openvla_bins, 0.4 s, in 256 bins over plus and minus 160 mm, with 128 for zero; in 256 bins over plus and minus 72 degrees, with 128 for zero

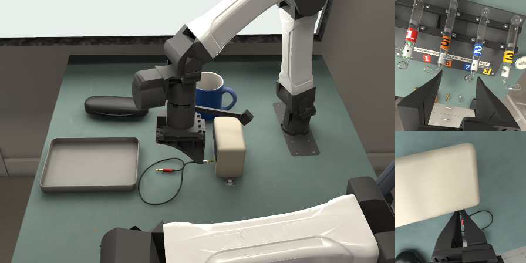R 6 57 1014, -4 84 54, 5 54 -84, 6. L -29 307 601, -5 72 69, 5 70 -72, 75. Camera 1516, 3 -75 -66

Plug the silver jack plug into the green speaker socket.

130 128 130 128 128 128 0 128 128 128 128 128 128 255
